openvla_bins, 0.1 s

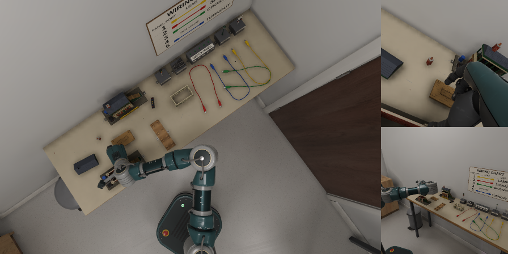R -346 134 1180, -12 14 98, -53 -85 5, 49, tips 15 3 124, 15 91 125, 7 43 74, -10 40 66, -21 39 60. Base. Camera 1277, 0 -10 -99

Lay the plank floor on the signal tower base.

132 117 131 120 118 130 129 128 128 128 128 128 128 128 128 128 128 128 128 128 128 128 128 128 128
